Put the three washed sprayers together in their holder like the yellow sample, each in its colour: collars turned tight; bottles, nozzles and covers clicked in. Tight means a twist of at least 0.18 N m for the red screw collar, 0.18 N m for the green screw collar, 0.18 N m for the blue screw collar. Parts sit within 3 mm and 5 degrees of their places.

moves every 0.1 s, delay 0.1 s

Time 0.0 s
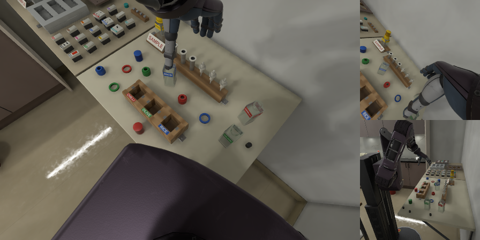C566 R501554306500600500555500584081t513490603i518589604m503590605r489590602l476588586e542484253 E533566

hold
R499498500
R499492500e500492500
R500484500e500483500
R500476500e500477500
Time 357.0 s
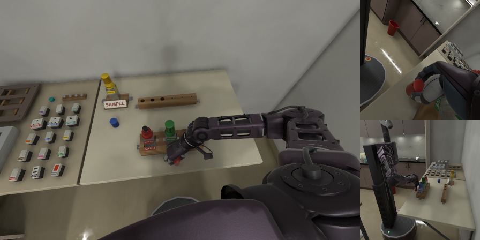C557 R495656300500600500406500466026t513519604i520557605m505559605r492533552l483533547e578591301 E481558

R487452508500489500500
R483451510500488500500t503527491i498486496r500500498l500500498
R479453513500489500500
R475456515500489500500
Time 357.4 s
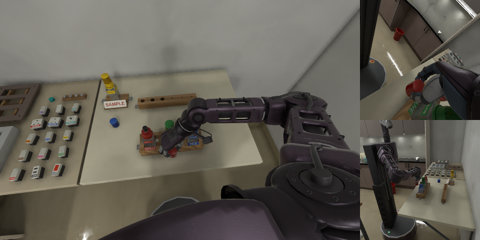C557 R490639303500600501411500454026t513519605i521557605m506559605r492533550l482533545e575586306 E481558

R473457518500488500500r500501498l500501499
R471459519500488500500
R468462520500488500500e461476524
R466465521500488499500e459466524
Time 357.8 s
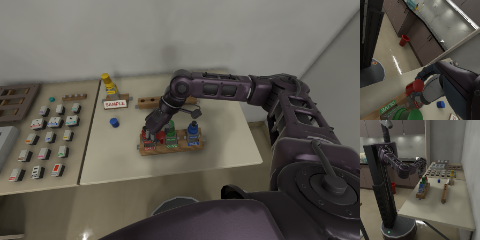C557 R480621310500600500420500440026t513519605i521557605m506559605r492534548l482534544e563580316 E481558

R469480520500489500500e461472518
R476506515500490500500e470488509
R485525509500492500500e478499504
R494529503
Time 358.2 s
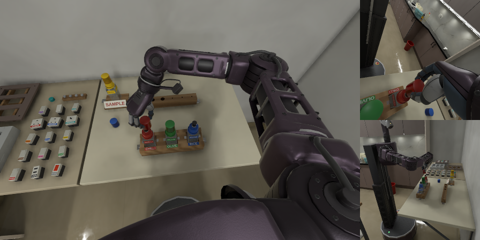C557 R469614318500600500430500428026t513519605i521557605m506559605r492534548l482534544e548571323 E481558

R498522500
R500511498
hold
hold
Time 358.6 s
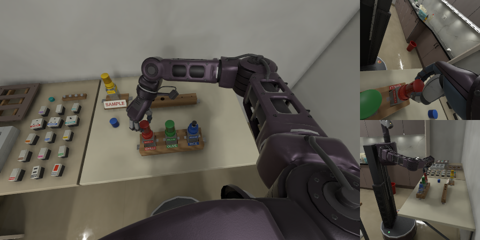C557 R467623319500600500433500426026t513519605i521557605m506559605r492534548l482534544e544573323 E481558

hold
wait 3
Rt504527491r500501499l500501499
hold
hold
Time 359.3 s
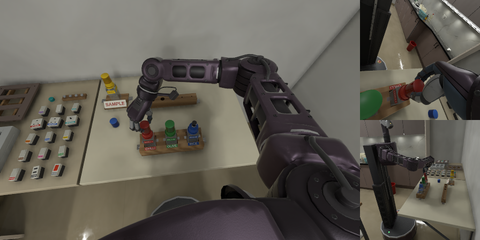C557 R467623319500600500433500426026t513519605i521557605m506559605r492535547l482535543e545573323 E481558

R499500498
R499501497
R498503497
R499504498
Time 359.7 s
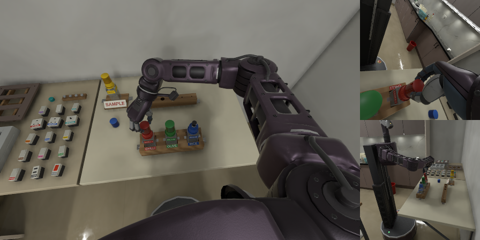C557 R467623319500600500433500426026t514519605i521557605m506559605r492535547l482535543e545573323 E481558

R499505499
R500506499
R499506499
R499505499
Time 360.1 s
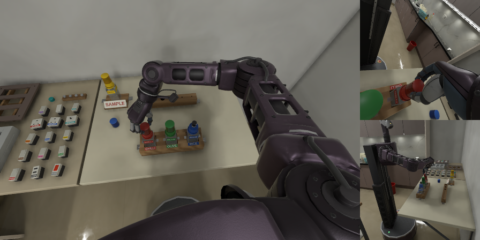C557 R467626319500600500433500426026t514519605i521557605m506559605r492535547l482535543e544574323 E481558

R499500499
hold
hold
R500500499
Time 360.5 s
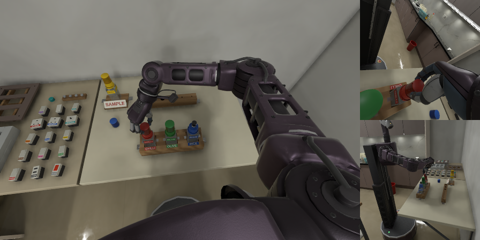C557 R467626319500600500433500426026t514519605i521557605m506558605r492535547l482535543e544575323 E481558

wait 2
R499501498
R500506499t503533487i497484495m498485495r499501500
R500511499t503534485i497483494m498485494
R500513499
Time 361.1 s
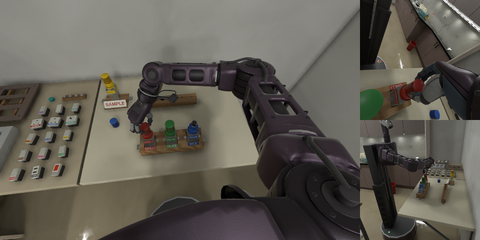C557 R467626319500600500433500426026t514519604i521557605m505558605r491536547l482535543e544575323 E481558

R500514499t503534486
hold
hold
R500509500
R500506500
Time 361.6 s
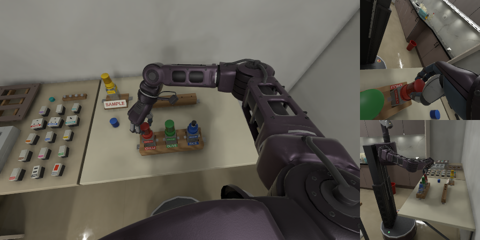C557 R467627319499600501433500426025t513519604i521555605m504557603r491536547l482535543e544576323 E481558

hold
hold
R500505500500499499500t503532488i497485495m501487496
R500503500t502527491i498488496m501490497
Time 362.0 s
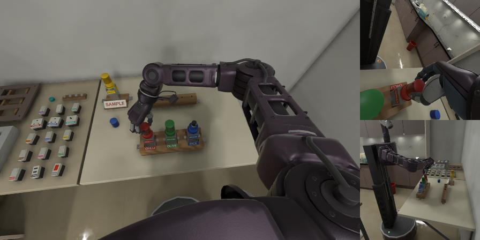C557 R467627319500600500433500426025t513519604i521556605m504557604r491536547l482535543e544576323 E481558

Rt501523494i498490498m501491498
Rt501520495i498491498m500492498
Rt501518496i498492498m500493498
Rt501516496m500494498
Rt501515496i499492498
R499500500t501515497i499493499m500494499
hold
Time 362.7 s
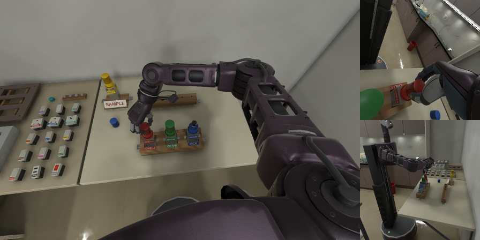C557 R467626319500600500433500425027t513518604i520557605m505558604r491536547l482535543e544575323 E481558

hold
hold
R499500499
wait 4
R500503500t500508499i500496499m500497499
R500505500500499500500t501500500i500499500m500499500
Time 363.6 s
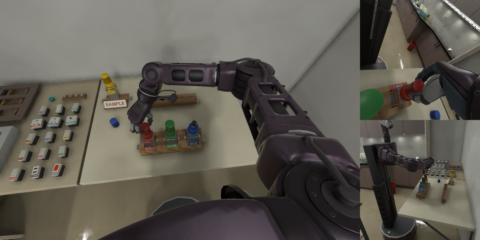C557 R467626319500600500433500425027t513518605i520557606m504558605r491536547l482535543e544575323 E481558

Rt500498500i500502500m500502500
R500504500500500500500t500496500i500504500m500504500
Rt499492499i499511499m500509500r500500501l500500501
Rt499494500i499511499m500509500r501498503l501497503
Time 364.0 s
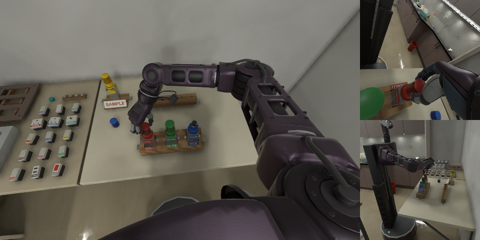C557 R467627319500600500434500425032t514516605i520559606m504561605r491536547l482535543e544576322 E481558

Rt499497500i500506500m501504500r500498505l500499503
Rr500499503l501498505
Rt500501500i500499500r500500502
R499492499500502500500t500498500i500502500m500503500r500500502l500499503
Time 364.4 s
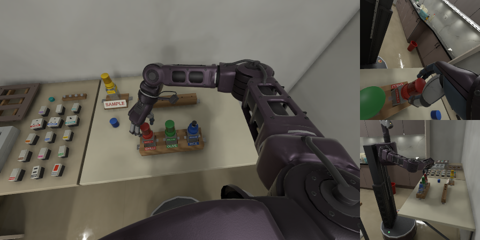C557 R467627319500600500434500425045t513510605i520568605m505568605r491534551l482533546e544576322 E481558

R499478499500506500500
R491471504501513500500r500500502l500500501
R477476512500522500500r500500502l501500501
R464491519500529500500t500499500
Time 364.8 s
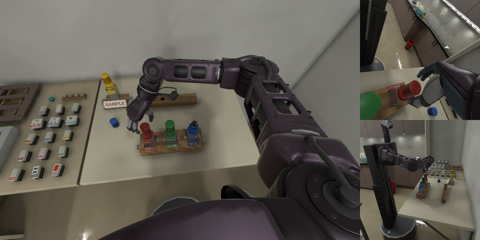C557 R466621320500600500427500431049t513509605i520570605m505570605r492534553l482532549e545573323 E481558

R458508523500532500500r500500502
R456520524500532500500r500500501e470502501
R455525525500532500500e465504499
R456525525501532500500e463508496
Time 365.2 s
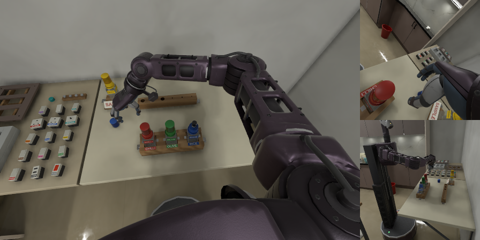C557 R451622329500600499406500467050t513508605i520570605m505571605r492534555l482532550e536572324 E481558

R456525524501533500500e460509493
R457527523501533500500
R458530523501533500500
R463536520501532500500
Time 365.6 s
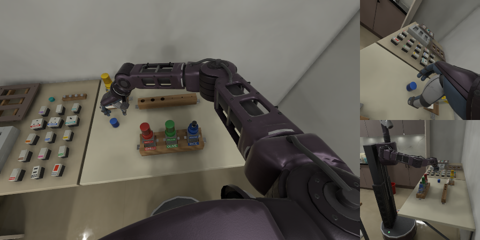C557 R434632339501600499401501511050t513508605i520570605m505571605r492534555l482532550e520575322 E481558

R469542516502532500500
R478544511502528500500
R489541505501520500500
R497531501501512500500
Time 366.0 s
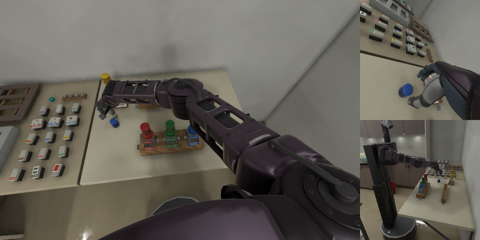C557 R422647346501600499414501551050t513508605i520570605m505571605r492534555l482532550e501583312 E481558

R500516500
hold
hold
hold
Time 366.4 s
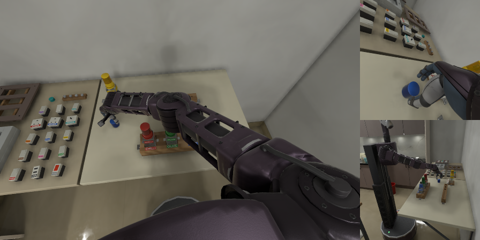C557 R421655347500600500420501560050t513508605i520570605m505571605r492534555l482532550e496587307 E481558

R500507498t500505500i500495500m500495500
R500513498
R500514498m500495500
R500510499t500504500i500495500m500495500
